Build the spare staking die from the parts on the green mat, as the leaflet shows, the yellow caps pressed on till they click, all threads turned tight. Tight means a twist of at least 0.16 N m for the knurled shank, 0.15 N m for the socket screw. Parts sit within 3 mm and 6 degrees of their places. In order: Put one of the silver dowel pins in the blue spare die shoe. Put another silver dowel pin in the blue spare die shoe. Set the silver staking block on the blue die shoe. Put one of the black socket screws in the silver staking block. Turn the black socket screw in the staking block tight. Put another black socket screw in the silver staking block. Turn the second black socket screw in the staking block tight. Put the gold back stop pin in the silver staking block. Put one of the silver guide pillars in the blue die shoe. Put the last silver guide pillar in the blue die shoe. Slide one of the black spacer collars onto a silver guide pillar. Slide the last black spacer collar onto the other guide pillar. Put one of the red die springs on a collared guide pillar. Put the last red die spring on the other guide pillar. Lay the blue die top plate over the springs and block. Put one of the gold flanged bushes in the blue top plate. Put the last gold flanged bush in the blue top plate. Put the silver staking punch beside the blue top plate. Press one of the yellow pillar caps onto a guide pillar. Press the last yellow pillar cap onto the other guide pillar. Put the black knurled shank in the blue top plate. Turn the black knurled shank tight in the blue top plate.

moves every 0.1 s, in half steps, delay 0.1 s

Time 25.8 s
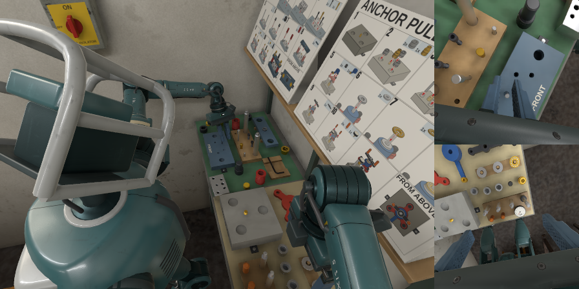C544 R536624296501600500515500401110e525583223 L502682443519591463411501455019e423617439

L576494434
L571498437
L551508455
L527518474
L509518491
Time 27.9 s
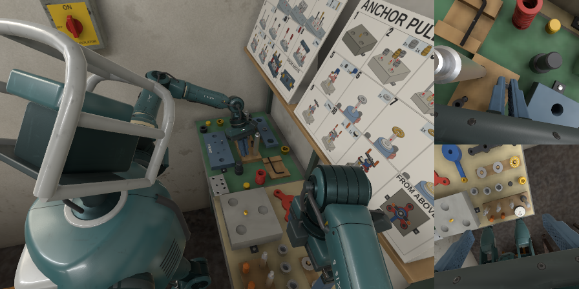C544 R536624296501600500515500401110e525583223 L522689427519591462411500455007e442613441

L500492500
L500480500
L502470499
L500466500
L493468504
L483474511
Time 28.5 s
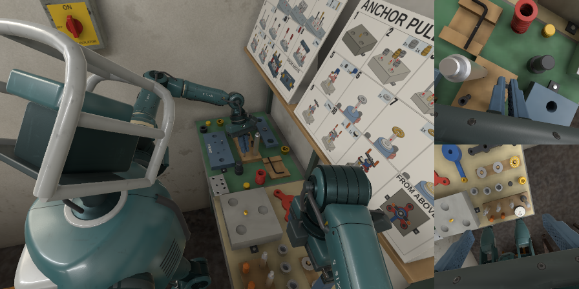C544 R536624296501600500515500401110e525583223 L522684427519591462411500455007e440613441

L458486527
L431500544
L415508552
L416508551e431522485
L433506540e448522487
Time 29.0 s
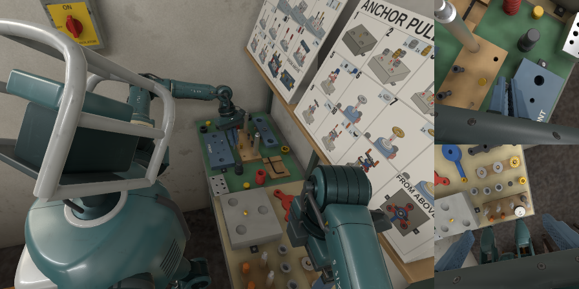C544 R536624296501600500515500401110e525583223 L511681434519591462411501455007e427615440

L454504529
L474504516
hold
hold
hold
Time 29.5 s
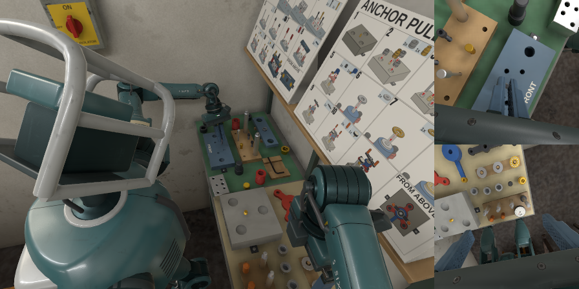C544 R536624296501600500515500401110e525583223 L498682442519591462411500455007e418618438

L507500487
L514500475
L514502475
L508502482
L506504490
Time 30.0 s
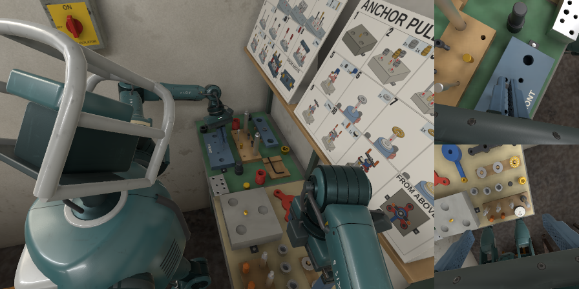C544 R536624296501600500515500401110e525583223 L500682437519591462410500455007e419618438

L504506495
L501510497
L500516500502500499500
L500522500
L500526500
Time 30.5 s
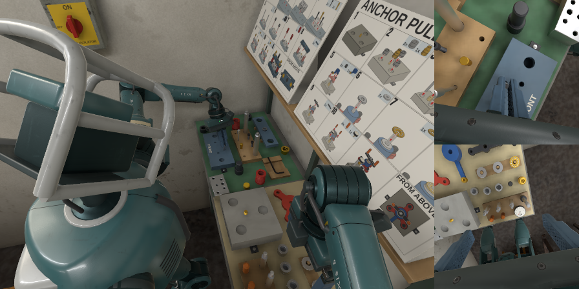C544 R536624296501600500515500401110e525583223 L501685436519591463410501455007e420617438

L500524500
L500518500
L498510501
hold
hold
L501502502500500500500
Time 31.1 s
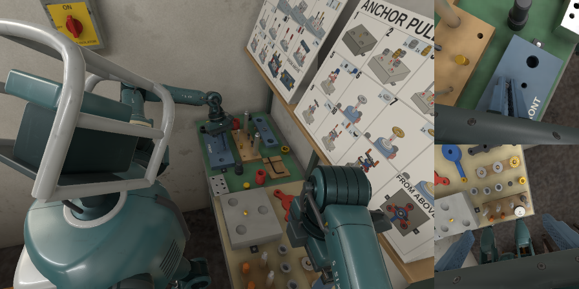C544 R536624296501600500515500401110e525583223 L501689436520591463410501455007e421617439

hold
hold
hold
L500500500500500500500
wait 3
L500500500500500500510
L500500500500500500509
hold
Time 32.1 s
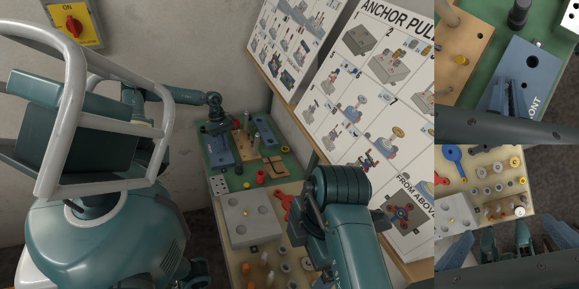C544 R536624296501600500515500401110e525583223 L501689436520591462410501456013e421617439

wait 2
L500498500
L500494500
L500486500
L500476500
L496474480501502502500
